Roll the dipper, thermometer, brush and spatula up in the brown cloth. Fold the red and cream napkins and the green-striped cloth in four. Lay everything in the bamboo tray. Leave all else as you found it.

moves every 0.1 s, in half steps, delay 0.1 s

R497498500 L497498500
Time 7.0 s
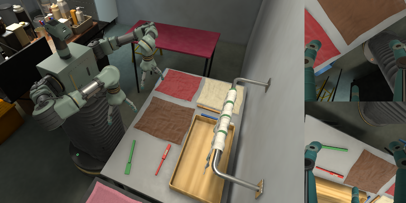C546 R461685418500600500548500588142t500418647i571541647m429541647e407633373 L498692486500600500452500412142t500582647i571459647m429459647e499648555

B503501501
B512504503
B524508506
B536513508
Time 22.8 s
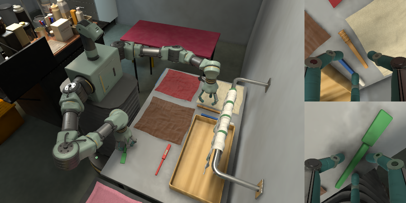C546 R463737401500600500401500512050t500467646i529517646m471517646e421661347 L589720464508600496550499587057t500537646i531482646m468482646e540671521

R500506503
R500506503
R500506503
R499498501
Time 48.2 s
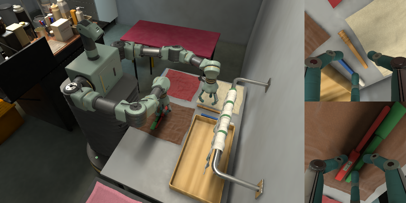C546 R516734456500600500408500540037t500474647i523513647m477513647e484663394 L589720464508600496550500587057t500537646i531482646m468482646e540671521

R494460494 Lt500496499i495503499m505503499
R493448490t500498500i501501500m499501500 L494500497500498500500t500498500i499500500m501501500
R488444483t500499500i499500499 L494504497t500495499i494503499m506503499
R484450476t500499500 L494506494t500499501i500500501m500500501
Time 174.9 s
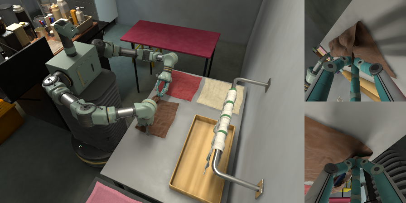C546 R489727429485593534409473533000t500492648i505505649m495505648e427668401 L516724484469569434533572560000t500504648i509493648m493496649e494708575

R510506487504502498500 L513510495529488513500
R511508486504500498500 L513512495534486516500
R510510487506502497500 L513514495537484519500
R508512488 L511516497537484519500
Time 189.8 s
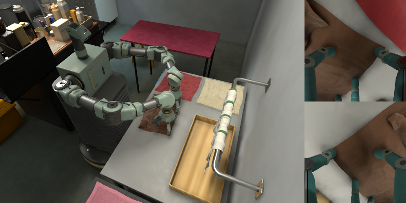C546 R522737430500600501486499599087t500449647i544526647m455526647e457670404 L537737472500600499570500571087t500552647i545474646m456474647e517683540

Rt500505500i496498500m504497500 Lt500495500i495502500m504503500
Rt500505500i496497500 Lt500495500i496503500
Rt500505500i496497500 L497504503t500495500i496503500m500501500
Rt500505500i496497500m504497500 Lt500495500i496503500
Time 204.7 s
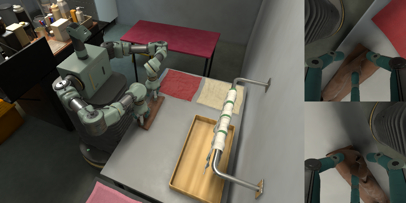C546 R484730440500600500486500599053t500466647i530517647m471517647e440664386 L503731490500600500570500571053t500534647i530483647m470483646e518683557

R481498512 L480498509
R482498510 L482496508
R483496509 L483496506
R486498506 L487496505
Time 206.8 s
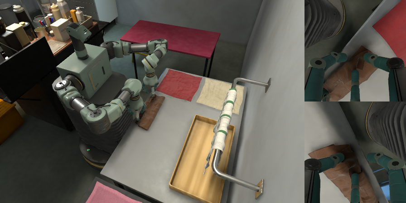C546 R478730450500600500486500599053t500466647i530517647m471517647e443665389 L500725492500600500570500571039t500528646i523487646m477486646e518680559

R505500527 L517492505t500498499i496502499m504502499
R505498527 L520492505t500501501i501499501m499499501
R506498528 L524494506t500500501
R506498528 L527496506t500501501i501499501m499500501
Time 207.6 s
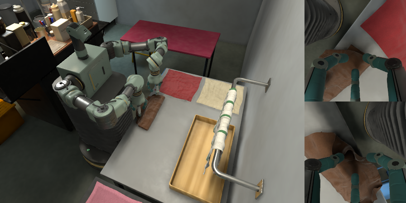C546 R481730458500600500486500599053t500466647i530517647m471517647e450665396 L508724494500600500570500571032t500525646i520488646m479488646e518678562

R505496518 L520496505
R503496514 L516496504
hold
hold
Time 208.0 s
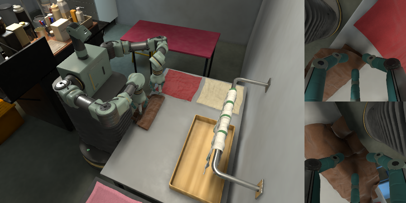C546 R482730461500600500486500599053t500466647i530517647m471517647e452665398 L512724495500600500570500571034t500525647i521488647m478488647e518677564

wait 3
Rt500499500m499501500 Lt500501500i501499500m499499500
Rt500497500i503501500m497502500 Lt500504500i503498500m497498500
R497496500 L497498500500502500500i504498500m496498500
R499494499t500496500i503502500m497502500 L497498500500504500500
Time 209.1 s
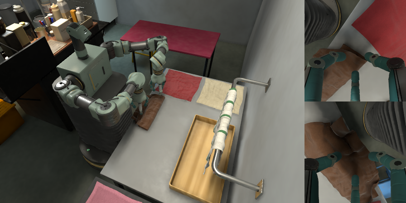C546 R482730462500600500486500599064t500459647i535520647m466520647e452665399 L512724495500600500572500570047t500532647i527484647m473484647e518677564

R500490497500502500500t500493500i507504500m493504500 L497498497500506500500t500509500i508495500m492495500
R501490496t500497500i503502500m497502500 L497496494500506500500t500503500i503498500m497498500
R500490494t500492500i508504500m493504500 L497496494500506500500t500510500i509495500m491495500
R501490493t500497500i503502500m497502500 L497496492500506500500t500503500i503499500m497499500
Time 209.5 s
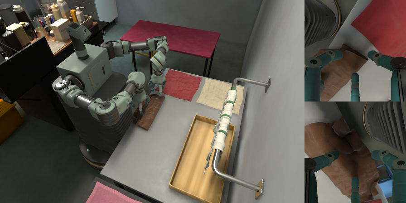C546 R482728461500600500487500599077t500453647i540523647m460523647e452664398 L512724494500600500574500567062t500539647i533481647m467481647e518677563

R501490493500502500500t500491500i508505500m492505500 L497498492t500510500i509495500m491495500
R503490491t500497500i503502500m497502500 L497498492500506500500t500503500i503498500m497498500
R503490491t500491500i508505500m492505500 L497498492t500510500i509494500m491494500
R503490489t500497500i503502500m497502500 L497498489501506499500t500503500i503498500m497498500
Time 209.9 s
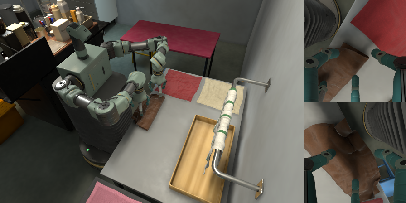C546 R483727460500600500488500599091t500446647i546527647m454527647e451663398 L512724493500600500576500565077t500547647i540477647m460477647e518676562

R503490489t500490500i508505500m492505500 L495498487501506499500t500510500i509495500m491495500
R504490487500502500500t500497500i503502500m497501500 L495498485499506499500t500503500i503498500m497498500
R504490487t500491500i508505500m491505500 L495500485500506500500t500511500i510494500m490494500
R507490481t500494500 L497500483t500504500i504498500m496498500
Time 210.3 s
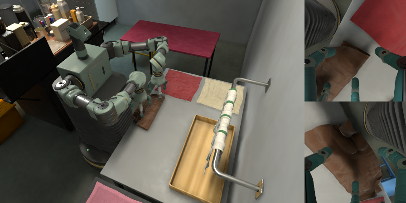C546 R484726458500600500488500599106t500438647i553531647m448531647e450662397 L512724491500600500578500563093t500555647i547473647m453473647e518676560

R514490456 L495500482500506500500t500511499i510494499m490494499
R525492427 L495500479t500503499i503499499m497499499
R532496409 L492506468t500508500i507496500m493496500
R533502410 L490514455500502500500
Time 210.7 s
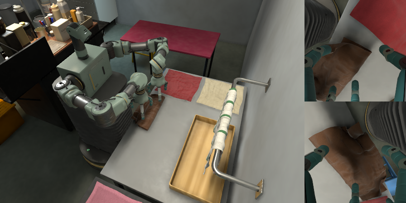C546 R486725453500600500489500599119t500433647i558534647m441534647e448661394 L511724488500600500580500560111t500564647i555468647m445468647e518676557

R529512429 L489520445t500504500
R523520450 L490520446
R513518474 L493514461
R505510489
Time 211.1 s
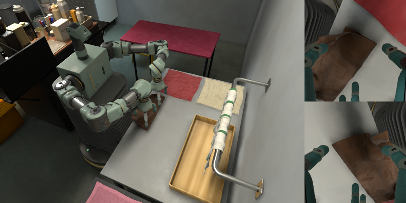C546 R491726440499600500489499599119t500433647i558534647m441534647e443662389 L510727481500600500580500559120t500568647i559466647m441466647e518678550

hold
hold
hold
R499498501
R500500500 L499500499
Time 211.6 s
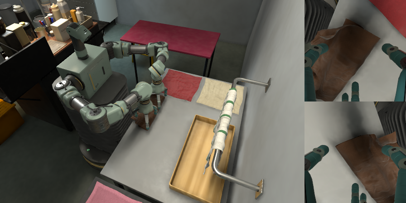C546 R492728439500600500489500599119t500433647i558534647m441534647e443663389 L510728478500600500580500559120t500568647i559466647m441466647e518678547

R501504501 L500504500
R503508500 L501508499
R504510501 L503510497
R504512501 L503510497
R504512501 L503510497
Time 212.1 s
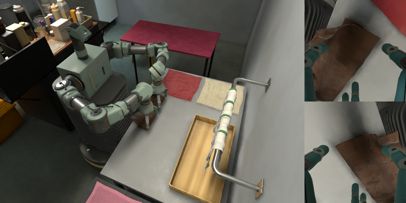C546 R493729438500600500489500599119t500433647i558534647m441534647e443664389 L510730477500600500580500559120t500568647i559466647m441466647e518679547

R503512500 L501510499
R501512499 L501512499
R500512500 L499512499
R500514500 L499512499
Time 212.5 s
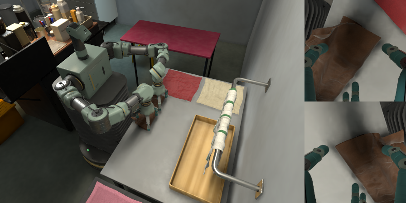C546 R494731438500600500489500599119t500433647i558534647m441534647e444665389 L511732477500600500580500559120t500568647i559466647m441466647e518680546

R499514501 L497512500
R499514501 L499512501
R497512500 L499512501
R497512500 L499512501
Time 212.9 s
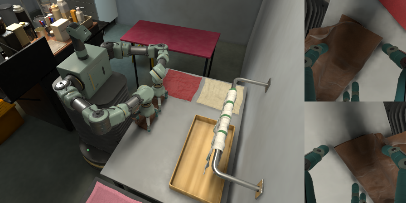C546 R494734438500600500489500599119t500433647i558534647m441534647e444667389 L511734477500600500580500559120t500568647i559466647m441466647e518682546

R497510500 L499510501
R499510501 L499508501
L499504501
hold
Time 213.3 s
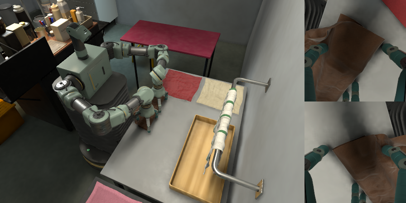C546 R494736438500600500489500599119t500433647i558534647m441534647e444668389 L511736477500600500580500560120t500568647i559466647m441466647e518683546

hold
hold
Rt500506500i497498500m503498500 Lt500494500i497502500m504502500
hold
Ri497498500m503498500 Li496502500
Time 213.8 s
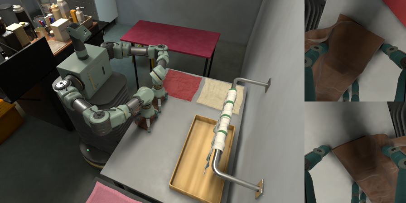C546 R494737438500600500489500599116t500435647i557533647m442533647e445669389 L511737477500600500580500559116t500565647i558467647m442467647e518684546

Ri497498500m503498500 Li496502500m504502500
Ri496498500m504498500 Li496502500m504502500
Ri496498500 Lt500499500i496502500
Rt500502500i496498500m504498500 Lt500498500i496502500m504502500
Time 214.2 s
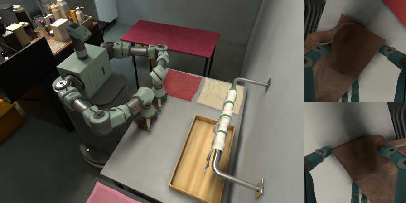C546 R494737438500600500489500599107t500439647i553531647m446531647e445669389 L511737477500600500580500560108t500562647i554469647m447469647e518684546

Rt500503500i496497500m504498500 Lt500497500i496502500m504502500
Rm504498500 Lt500497500i496502500m504502500
Rt500503500i496497500m504498500 Lt500497500i496502500m504503500
Rt500503500i496498500m504498500 Lt500497500i496503500m504503500
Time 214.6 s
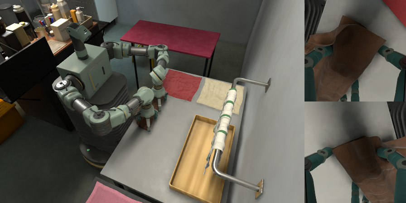C546 R494737438500600500489500599100t500441647i549528647m450529647e445669389 L511737477500600500580500559100t500559647i550471647m451471647e518684546

Rt500503500i496498500m504498500 Lt500497500i496503500m504503500
Rt500503500i496498500m504498500 Lt500497500i496503500m504502500
Rt500503500i496498500m504497500 Lt500497500i496502500m504502500
Rt500503500i496498500m504497500 Lt500497500i496502500m504502500
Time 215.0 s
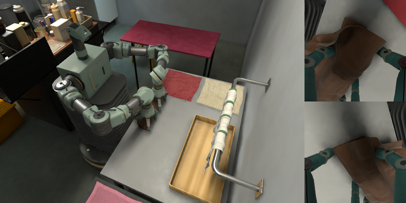C546 R494737438500600500489500599091t500445647i545526647m454527647e445669389 L511737477500600500580500560091t500556647i547473647m455474647e518684546

Rt500503500i496497500m504498500 Lt500497500i496502500m504502500
Rt500504500i496497500m504498500 Lt500496500i496502500m504502500
Rt500504500m504498500 Lt500496500i496502500m504502500
Rt500504500i496498500 Lt500495500m505502500
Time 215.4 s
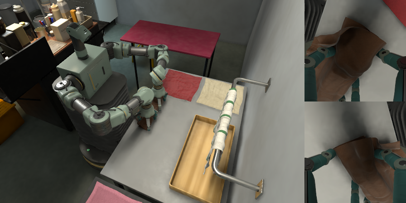C546 R494737438500600500489500599085t500449647i543525647m456525647e445669389 L511737477500600500580500560087t500552647i546474647m456476647e518684546

Rt500505500i496498500m505498500 Lt500495500
Rt500505500 Lt500495500i499500500
Rt500505500i496498500 Lt500495500
Rt500505500m501501500 Lt500495500m505501500
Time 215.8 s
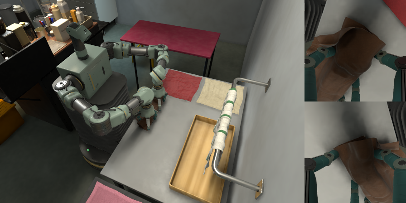C546 R494736438500600500489500599080t500454647i542524647m456524647e445669389 L511737477500600500580500560083t500546647i546474647m457477647e518684546

Rt500505500 Lt500495500i499500500
Rt500505500i500500499 Lt500495500i499500500m505501500
Rt500505500m501501500 Lt500495500i499500500
Rt500505500 Lt500495500i499500500m505501500
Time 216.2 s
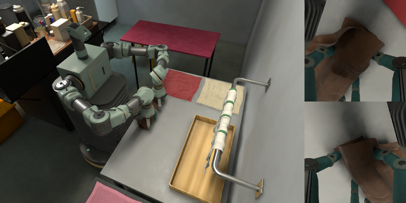C546 R494737438500600500489500599077t500460647i542524647m455524647e445669389 L511737477500600500580500560079t500540647i547473647m458477647e518684546

Rt500506500 Lt500495500
Rt500506500 Lt500495500m505502499
Rt500506500 Lt500495500i499500500m505502499
Rt500506500m500501500 Lt500495500
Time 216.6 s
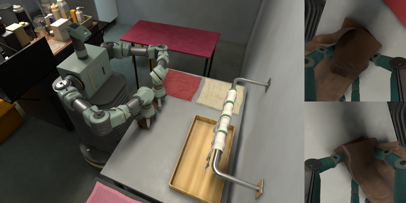C546 R494737438500600500489500599073t500467647i543525646m455525647e445669389 L511737477500600500580500560074t500534647i548472647m460478647e518684546

Rt500506500 Lt500495500i499500500m505502500
Rt500506500 Lt500494500
Rt500506500 Lt500494500i500501500m505502500
Rt500506500i499500501m500501500 Lt500494500i500501500m505502500
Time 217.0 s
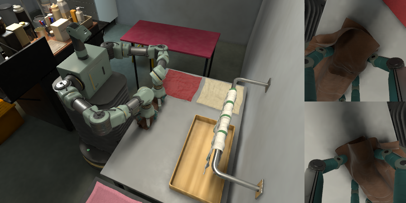C546 R494737438500600500489500599070t500474647i544525646m454525647e445669389 L511737477500600500580500560070t500530647i548472646m462479647e518684546

Rt500506500 Lt500493499
Rt500506500 Lt500493499m505502499
Rt500506500i499500500 Lt500493499m505502499
Rt500506500i500500499 Lm505502499
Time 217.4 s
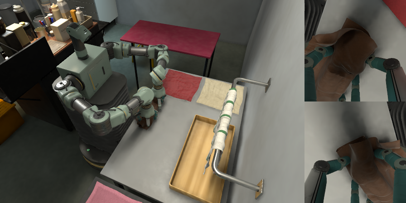C546 R494737438500600500489500599066t500481647i544525647m454526647e445669389 L511737477500600500580500560064t500524647i549471646m465481647e518684546

Rt500506500 Lt500494500i499500500m505502500
Rt500506500 Lt500494500
Rt500507499i499500500 Lt500494499
Rt500507499 Lt500492499i499501500m505503500
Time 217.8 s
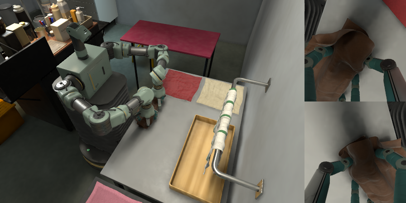C546 R494736438500600500489500599063t500487648i546526646m454526647e445669389 L511737477500600500580500560061t500520648i550471646m467481647e518684546

Rt500507499 Lt500496498i498501500m502501499
Rt500506499i499500500 Lt500493497i493504500m507504498
Rt500506499i499500500 Lt500491495i488507500m512507496
Rt500506499 Lt500491496
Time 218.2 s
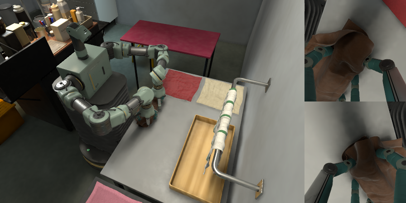C546 R494736438500600500489500599060t500493647i547528646m454526647e445668389 L511737477500600500580500560060t500517647i549472646m466480647e518684546

Rt500506499i499499500
Rt500503498i496497500m503499499
Rt500506496i491494500m508496499
Rt500507496i488492500m510494499
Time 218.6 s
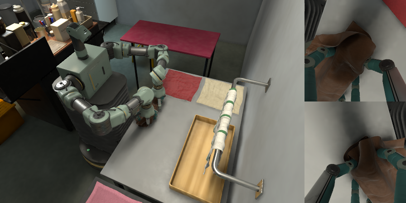C546 R494736438500600500489500599058t500496647i548529646m456526647e445669389 L511737477500600500580500560057t500516646i546474646m465481647e518684546

hold
hold
Rt500505498i488493500m507498500 Lm513507497
hold
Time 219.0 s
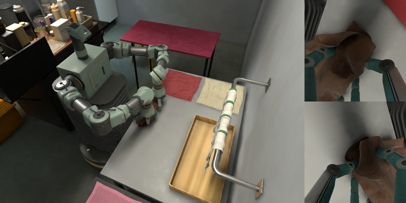C546 R494736438500600500489500599052t500499645i547527646m459521646e445669389 L511736477500600500580500560057t500516646i547474646m465481647e518684546

hold
R497496500t500505497 L497496500
R497492500i488492499m506499499 L497492500
R497488500 L497486500
R499482501t500505498 L500482500
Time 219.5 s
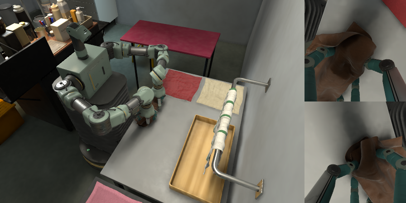C546 R494736438499600500489500599050t500500645i546527646m460521646e445668389 L511736477500600500580500560057t500516646i547474646m465481647e518683546

R500476500 L500476500
R501470501t500504499i492495499m506499499 L501472499
R503470500t500504499i492496499m507498499 L501472499
R501470499t500502500i495497500m505499500 L503472500
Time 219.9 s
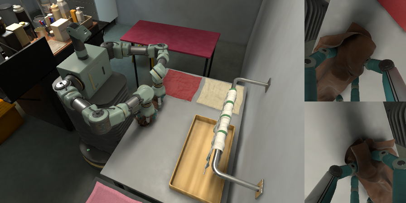C546 R494733438500600500489500599042t500504644i537521646m464519646e444666389 L511733477500600500580500560052t500515646i542476646m467481647e518681546

R503472497498500496500t500499501i498499500m501500500 L503474500500502497500t500494498i496502500
R503474497497500494500 L504474498497502494500t500495499i496502500m507503499
R506474497497500492500t500498501 L507474496497500492500t500498501i499501500m502501501
R507476496497500492500 L507476493496500490500t500499501
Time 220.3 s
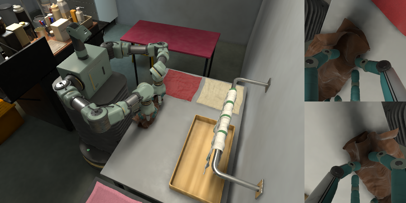C546 R495728438501600499489501599038t500504644i534519646m467519646e444664389 L512729476501600499581499559034t500507643i538478646m478488644e518678546

R510476493496500490500i499500500m501500500 L510476493496500490500t500498501i499501500m501501500
R510482493t500496502i497498501m503499501 L508480491496500490500t500500502i496502500m501501501e500498497
R506486494497500494500t500492502 Lt500499502
Ri497498501m503498501 Lt500499502i496502501m501500502
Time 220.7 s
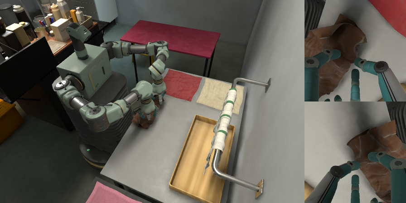C546 R497725437506600497489503599035t500502646i533519646m468519646e443661389 L514725475507600497581496559032t500506646i536479646m479488645e518676546

R500496500i496498500m503498500 Lt500497501i496502500m503501501
Ri496498500m504497500 L499498501t500498500i496502500
Ri495498500m504498500 Li495503500m504503500
Ri496498500m504498500 Li496503500m504503500
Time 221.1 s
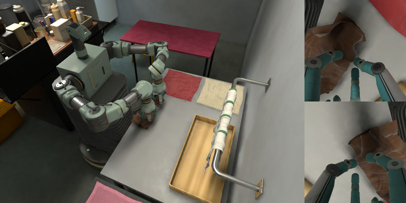C546 R497725436507600497489504599030t500496647i529516647m472516646e443661389 L514725475507600497580496559026t500504647i532482647m481489647e518677545

Ri496498500m504498500 Li496503500m504503500
Ri496497500m504498500 Li496503500m505502500
Ri496497500m504498500 Li496502500m505502500
Ri496497500m504498500 Li496502500m505502500
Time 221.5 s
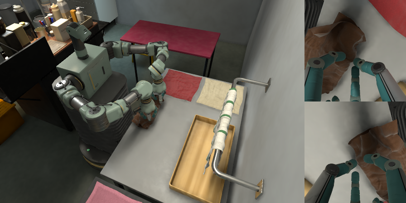C546 R497725436507600497489504599024t500496647i524514647m476514646e443661389 L514725475507600497580496559018t500504647i527485647m486492647e518677546

Ri496498500m504498500 Li495502500m505503500
Ri496498500m504497500 Li496502500m505503500
Ri496498500m504497500 Li496502500m505503500
Ri496498500m504497500 Li496503500m506504499
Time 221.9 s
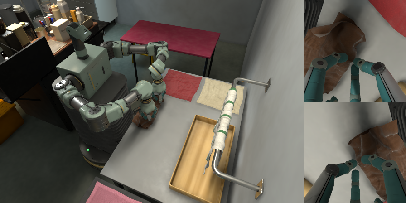C546 R497725436507600497489504599017t500496647i520511647m481511646e443661389 L514725475507600497580496559011t500504647i522487647m491494648e518677546

Ri496498500m504498500 Li496503500
Ri496498500m504498500 Li496503500
Ri496497500m504498500 Li495502500
Ri495497500m504498500 Li495502500
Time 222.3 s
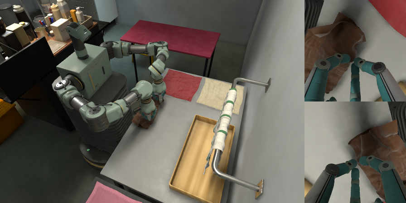C546 R497725436507600497489504599010t500496647i515509647m485509647e443661389 L514725475507600497580496559007t500505647i518490647m492496648e518677546

Ri495497500m504498500 Li495502500
R497496500i495497500m504497500 Li495503500
R497494500500498500500t500495500i497499500m503498500 Lt500504500i494504500m500500499
R497490500499496499500t500493500 L497496500
